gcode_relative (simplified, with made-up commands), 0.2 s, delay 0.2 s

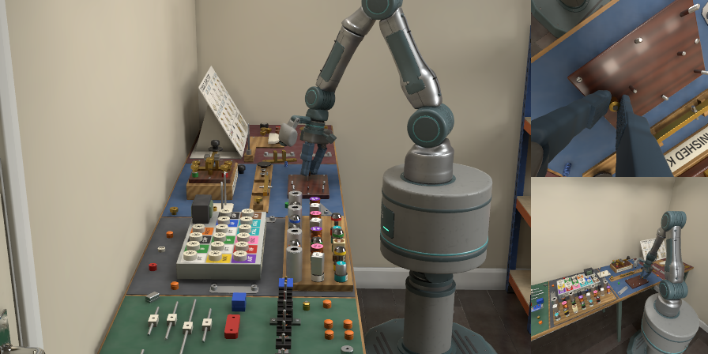R 396 -162 797, 20 12 -97, 83 50 23, 15. Base. Camera 804 2314 1626, -10 -94 -32, -99 11 -1

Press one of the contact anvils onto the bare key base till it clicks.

G91 G1 X0.0 Y0.4 Z-0.4 A0.0 B0.0 C0.0 S0.0
